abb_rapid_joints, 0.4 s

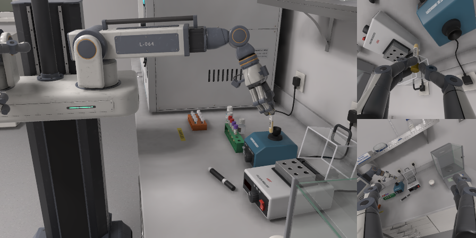R joints -1 100 138 80 -92 33, 593 82 466, -3 98 -18, 92 -5 -39, 126, tips 0 -75 146, 12 74 147, -12 74 147. L joints 78 93 30 16 -68 -124, 225 702 229, 34 37 -86, -73 68 0, 5, tips 0 12 145, 12 -6 145, -12 -15 147. Torso joints 665. Camera 1181 276 612, -91 13 -38, 14 99 0
T_ROB_R: MoveAbsJ [-1.1,99.9,137.6,79.9,-92.1,32.9], vmax, fine, tool0;
T_ROB_R: g_MoveTo 126.1;
T_ROB_R: Set_thumb [0.0,-74.9,145.6];
T_ROB_R: Set_index [11.5,73.6,146.7];
T_ROB_R: Set_middle [-11.5,73.6,146.7];
T_ROB_L: MoveAbsJ [78.4,93.4,30.5,16.5,-67.6,-124.4], vmax, fine, tool0;
T_ROB_L: g_MoveTo 5.1;
T_ROB_L: Set_thumb [0.0,11.9,144.8];
T_ROB_L: Set_index [11.5,-5.7,145.1];
T_ROB_L: Set_middle [-11.5,-15.0,146.6];
Set_torso [664.9];

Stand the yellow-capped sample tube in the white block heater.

T_ROB_L: MoveAbsJ [65.5,92.6,71.6,4.3,-63.9,-101.3], vmax, fine, tool0;
T_ROB_L: g_MoveTo 0.0;
T_ROB_L: Set_thumb [0.0,7.1,142.7];
T_ROB_L: Set_index [11.5,-6.2,145.2];
T_ROB_L: Set_middle [-11.5,-7.1,144.2];
